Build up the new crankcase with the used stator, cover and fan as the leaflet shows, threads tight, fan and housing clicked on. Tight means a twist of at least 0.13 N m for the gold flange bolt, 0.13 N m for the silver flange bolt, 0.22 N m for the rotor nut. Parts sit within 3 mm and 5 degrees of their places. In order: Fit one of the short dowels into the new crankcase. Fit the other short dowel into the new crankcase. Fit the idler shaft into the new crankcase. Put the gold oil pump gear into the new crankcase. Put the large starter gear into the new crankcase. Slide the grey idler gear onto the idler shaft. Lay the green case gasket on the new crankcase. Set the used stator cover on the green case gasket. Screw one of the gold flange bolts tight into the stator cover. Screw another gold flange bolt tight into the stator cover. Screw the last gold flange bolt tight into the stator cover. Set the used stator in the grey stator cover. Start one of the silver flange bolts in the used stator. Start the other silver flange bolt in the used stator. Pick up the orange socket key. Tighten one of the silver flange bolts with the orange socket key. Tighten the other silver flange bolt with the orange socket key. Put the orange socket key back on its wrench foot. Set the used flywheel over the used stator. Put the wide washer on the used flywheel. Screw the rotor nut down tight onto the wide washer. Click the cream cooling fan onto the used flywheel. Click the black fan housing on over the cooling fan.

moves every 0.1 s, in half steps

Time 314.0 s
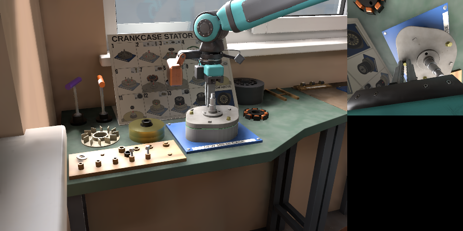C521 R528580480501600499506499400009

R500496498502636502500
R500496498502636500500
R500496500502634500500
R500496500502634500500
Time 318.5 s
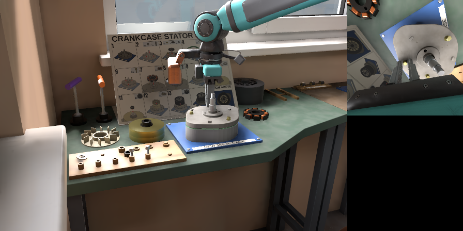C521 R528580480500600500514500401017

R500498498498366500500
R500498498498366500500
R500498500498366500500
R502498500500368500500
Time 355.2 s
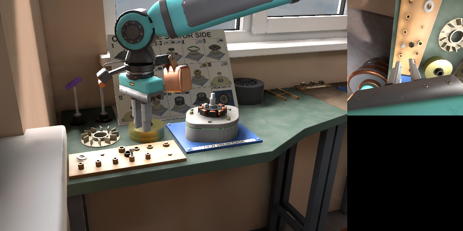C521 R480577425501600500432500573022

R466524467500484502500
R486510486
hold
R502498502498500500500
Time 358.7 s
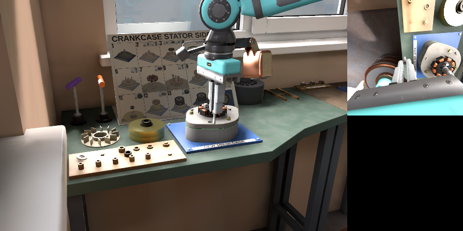C521 R528565431500600500458500591009

R558482594500524500500
R532486612502524498500
R510492628502526498500
R497498634502526500500
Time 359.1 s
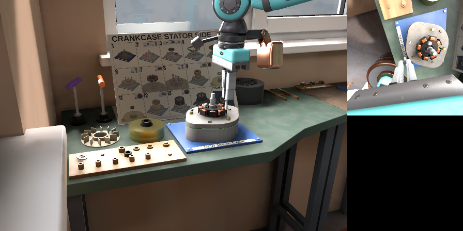C521 R535563449500600499471501596009

R492510617502522500500
R492516588502518500500
R496516549
R497506521
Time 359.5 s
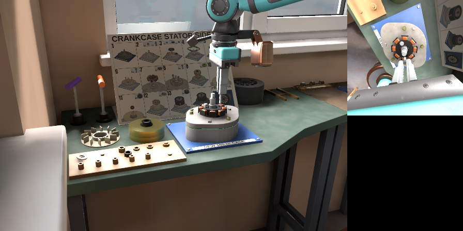C521 R534566467500600500483500599009

hold
hold
hold
R500508500
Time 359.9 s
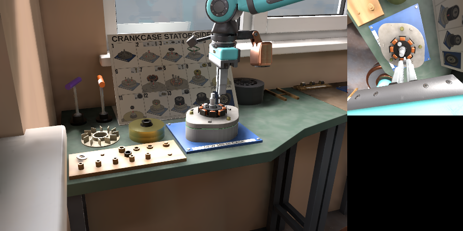C521 R534566467500600500483500599009

R500518500
R500522500
R502520498
hold
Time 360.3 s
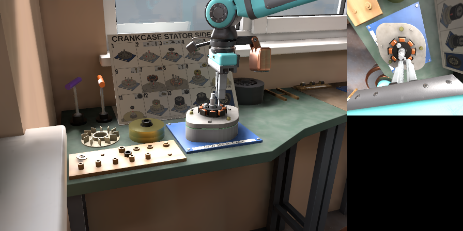C521 R534570467500600500483500599009

hold
hold
hold
R500508500
R502518500
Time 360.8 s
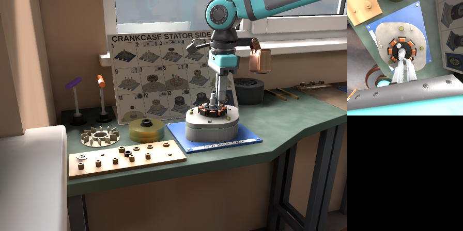C521 R534571467500600500483500599009

R502524500
R502518498
hold
R502502500
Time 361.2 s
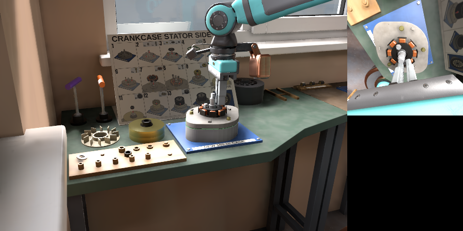C521 R534574467500600500483500599009

hold
hold
R502502500500500500510
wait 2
R502496500
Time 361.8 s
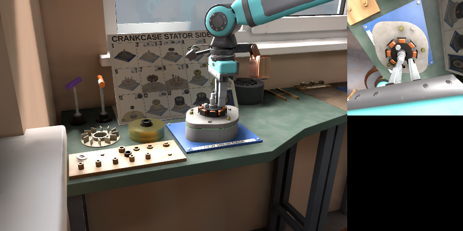C521 R534575467500600500483500599019

R502488500
R502476500
R489464498500486500500
R471456498500464500500
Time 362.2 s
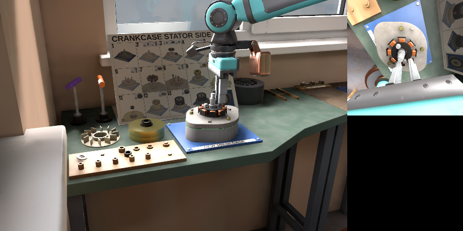C521 R534571467500600500481500598019

R441456501500436500540
R413460504500410500540
R381460503499394504540
R500500498500506500500 B500500500
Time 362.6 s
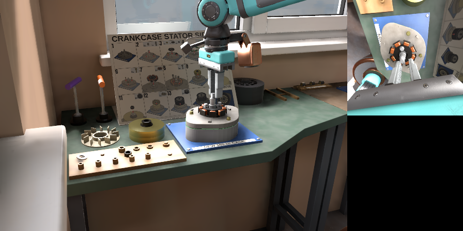C521 R530568468504600500456502590021

hold
hold
R500500500501502504496
hold
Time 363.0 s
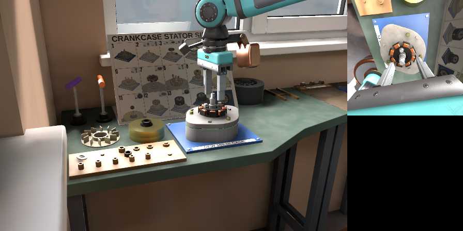C521 R530569468504600500458502591060

hold
hold
hold
hold
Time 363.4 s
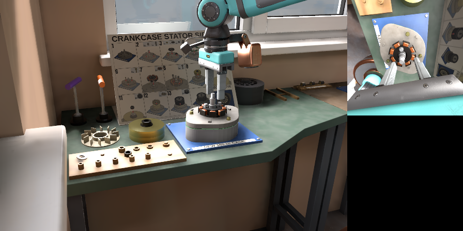C521 R530569468503600500458501591037

hold
R502478500
R500460498500498500500
R488448498500480500500
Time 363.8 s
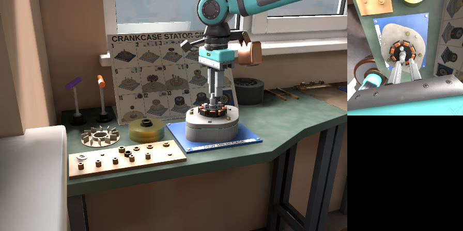C521 R530566468503600500458501591022

R471450495500458500500
R444462491498428500500
R421470486498408502540
R406478485496394503540
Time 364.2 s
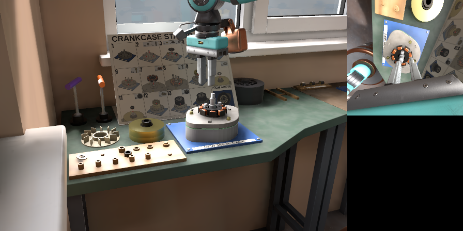C521 R522559467503600500427502568032

R400484484498390502540
R400486482498388502540
R400488482498388502534
R400488482498388502500
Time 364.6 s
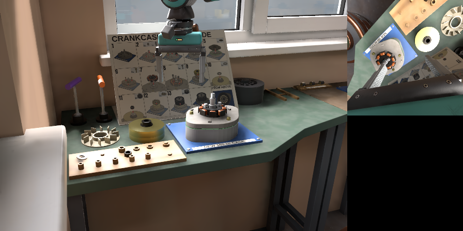C521 R503556464502600500400502506106

R398490484498388502500
R399490486498390502500
R399492488498390502500
R400490496498390502500
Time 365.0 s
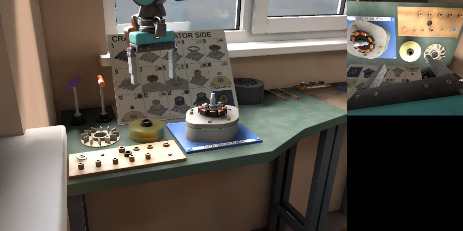C521 R485555462501600500420501441106

R399490504498388502500
R404490519498388502500
R406492531498390502500
R416494544498394502500
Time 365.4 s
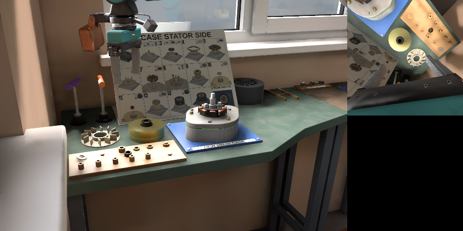C521 R467554464501600500477500403106

R426494554500402502500
R437494565500426502500
R445496576500454502500
R444498592500480500500
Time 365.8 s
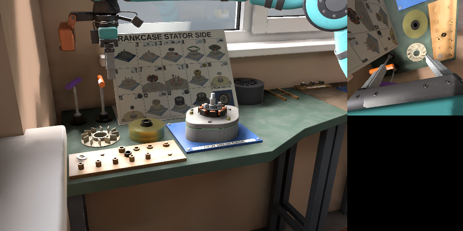C521 R454553475500600500526500403106

R440504605
R445514598
R459522573
R478516540
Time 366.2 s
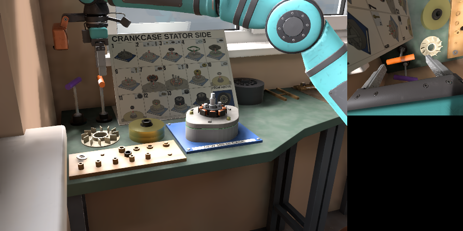C521 R444556493500600500529500404106

R492504515
hold
hold
hold
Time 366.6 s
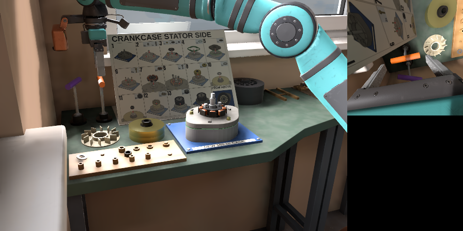C521 R443556495500600500529500404106

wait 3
R501498496
hold
hold
R502496498
hold
hold
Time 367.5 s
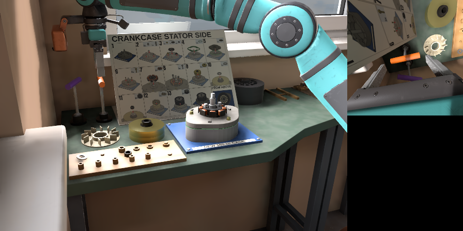C521 R443556495500600500528500404106

R502520498
R502542498
R502552498
R502544498
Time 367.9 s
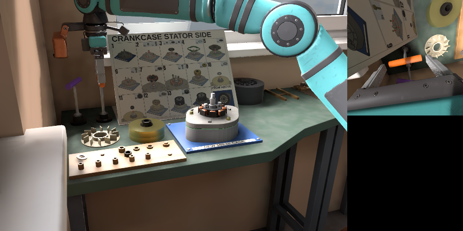C521 R443563495500600500528500404106

R504526497
hold
hold
hold
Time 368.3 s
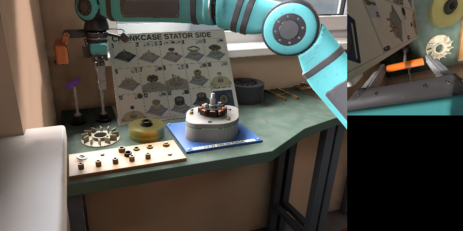C521 R443566495500600500528500404106

R502496498500500500460
R502496498500500500460
R502496498500500500460
R502496498500500500460
R502496500500500500490
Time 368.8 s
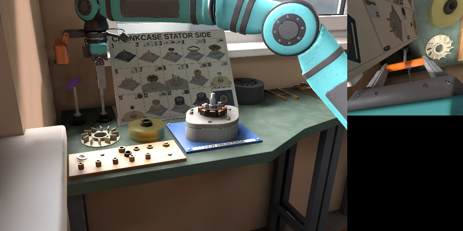C521 R443566495500600500528500404089

R502496500500500500490
R502496498500500502490
hold
hold
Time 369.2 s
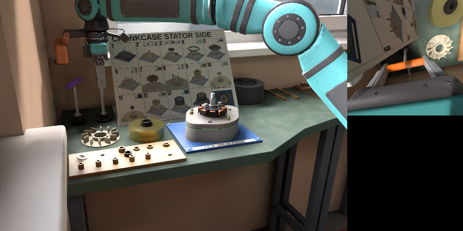C521 R443566495500600500528500404089

hold
hold
hold
R502472498
R503448495500496500500
